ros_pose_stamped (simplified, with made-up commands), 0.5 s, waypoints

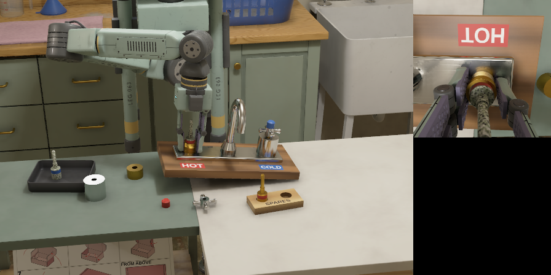R 587 5 95, 8 -10 -99, 7 -99 10, 31. Camera 2087 -124 838, -89 10 -44, 12 99 -2
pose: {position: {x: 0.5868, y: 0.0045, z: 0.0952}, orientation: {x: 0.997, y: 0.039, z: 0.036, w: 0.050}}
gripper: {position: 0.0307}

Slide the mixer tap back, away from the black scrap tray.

pose: {position: {x: 0.5853, y: -0.0041, z: 0.0742}, orientation: {x: 0.999, y: 0.041, z: 0.035, w: -0.008}}
gripper: {position: 0.0207}
